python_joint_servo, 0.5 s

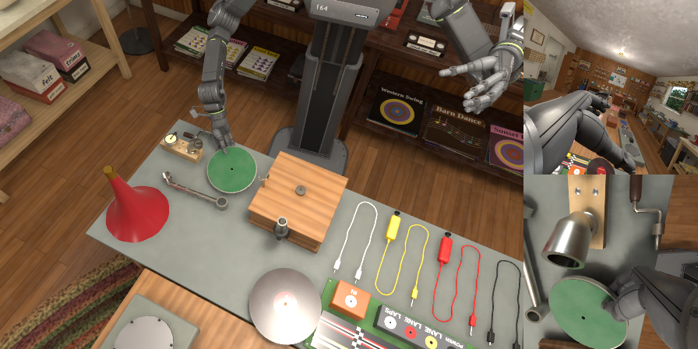R joints -4 39 -16 94 -126 52 -35, 462 -263 51, 69 63 -36, -27 -24 -93, 2, tips 14 34 103, 17 49 105, 5 49 104, -10 48 101, -23 44 91. L joints 20 49 16 127 70 -58 66, 498 253 556, 41 -84 -34, -90 -33 -28, 81, tips 13 10 103, 18 -89 104, 3 -89 105, -11 -90 102, -24 -88 86. Torso joints 849. Base. Camera 1062 33 989, -50 -13 -85, -30 95 3
right.servo_j([-0.077, 0.680, -0.275, 1.643, -2.196, 0.901, -0.608])
right.gripper.move(0.002)
right.move_thumb(0.014, 0.034, 0.103)
right.move_index(0.017, 0.049, 0.105)
right.move_middle(0.005, 0.049, 0.104)
right.move_ring(-0.010, 0.048, 0.101)
right.move_little(-0.023, 0.044, 0.091)
left.servo_j([0.350, 0.849, 0.271, 2.224, 1.230, -1.011, 1.148])
left.gripper.move(0.081)
left.move_thumb(0.013, 0.010, 0.103)
left.move_index(0.018, -0.089, 0.104)
left.move_middle(0.003, -0.089, 0.105)
left.move_ring(-0.011, -0.090, 0.102)
left.move_little(-0.024, -0.088, 0.086)
torso.move(0.849)
base.move(0.000, 0.000, 0.000)

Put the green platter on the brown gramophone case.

right.servo_j([-0.243, 0.714, -0.103, 1.755, -1.824, 0.702, -0.891])
right.gripper.move(0.000)
right.move_thumb(0.020, 0.073, 0.072)
right.move_index(0.016, 0.022, 0.090)
right.move_middle(0.004, 0.036, 0.099)
right.move_ring(-0.010, 0.043, 0.100)
right.move_little(-0.022, 0.045, 0.091)
left.servo_j([0.347, 0.849, 0.273, 2.225, 1.230, -1.011, 1.147])
